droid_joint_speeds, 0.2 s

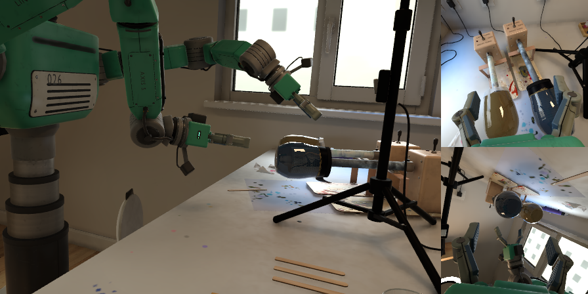R joints 123 2 32 123 -5 72 -35, 543 -22 914, 87 46 -17, -48 87 -13, 108. L joints 104 18 76 78 60 59 72, 739 94 976, 75 -5 -66, -3 -100 4, 116. Torso joints 222. Camera 602 -862 1052, -11 98 -18, 99 12 5

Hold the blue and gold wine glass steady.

[-0.24, -0.77, 0.01, -0.54, 1.01, 0.70, -0.85, 0.07, -0.06, -0.56, 0.12, -0.99, 0.83, 0.44, -0.61, 0.00, 0.004]
